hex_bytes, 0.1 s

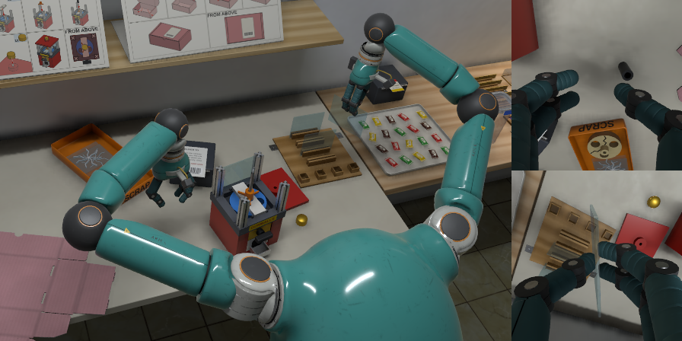R 378 1025 1287, -4 100 -5, -61 -7 -79, 0, tips 0 -8 145, 12 7 146, -12 7 146. L -70 1153 1035, 2 100 0, -84 1 -54, 33, tips 0 25 145, 12 -25 147, -12 -24 147. Base. Camera 1318, 8 70 70, 99 -12 0

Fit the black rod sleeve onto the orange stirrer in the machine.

800800800800800800FFF8008008008008008008008008007B489B8EE800800800BD7800800800800800800800800800800800800
